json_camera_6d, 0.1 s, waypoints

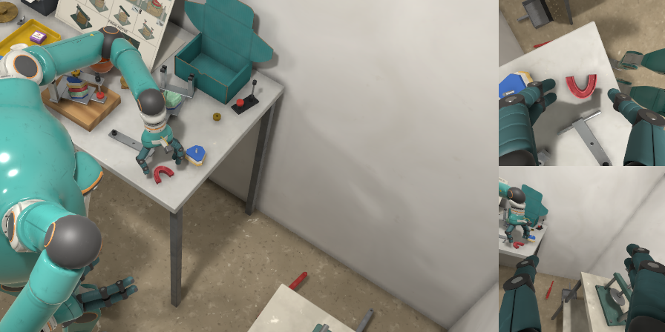R -294 228 1366, 72 -47 51, 66 24 -71, 126, tips 0 -75 146, 12 74 147, -12 74 147. L -256 -6 1879, 2 70 72, -87 36 -33, 77, tips 0 48 145, 12 -47 147, -12 -46 147. Base. Camera 1629, 10 -56 -83
{"right": {"position": [-0.294, 0.228, 1.366], "rotation": [-0.211, -0.850, -0.483, 0.661, 0.240, -0.711], "gripper": 0.126, "thumb": [0.000, -0.075, 0.146], "index": [0.012, 0.074, 0.147], "middle": [-0.012, 0.074, 0.147]}, "left": {"position": [-0.256, -0.006, 1.879], "rotation": [0.492, 0.618, -0.613, -0.870, 0.363, -0.333], "gripper": 0.077, "thumb": [0.000, 0.048, 0.145], "index": [0.012, -0.047, 0.147], "middle": [-0.012, -0.046, 0.147]}, "base": [0.000, 0.000, 0.000]}

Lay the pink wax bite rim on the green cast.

{"right": {"position": [-0.294, 0.228, 1.366], "rotation": [-0.202, -0.853, -0.480, 0.666, 0.240, -0.706], "gripper": 0.126, "thumb": [0.000, -0.075, 0.146], "index": [0.012, 0.074, 0.147], "middle": [-0.012, 0.074, 0.147]}, "left": {"position": [-0.255, -0.003, 1.882], "rotation": [0.492, 0.618, -0.613, -0.870, 0.363, -0.333], "gripper": 0.077, "thumb": [0.000, 0.048, 0.145], "index": [0.012, -0.047, 0.147], "middle": [-0.012, -0.047, 0.147]}, "base": [0.000, 0.000, 0.000]}
